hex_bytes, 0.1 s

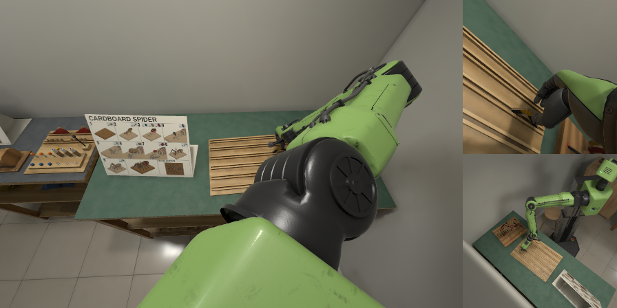R 238 699 498, 20 98 1, -7 0 100, 20, tips 15 29 124, 24 64 125, 7 65 125, -10 40 66. Base. Head -52 58. Camera 800, 0 85 53, 100 0 0

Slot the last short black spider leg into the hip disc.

80080C8238008257F4CAD800800800800800800800800800800800800800800800800800
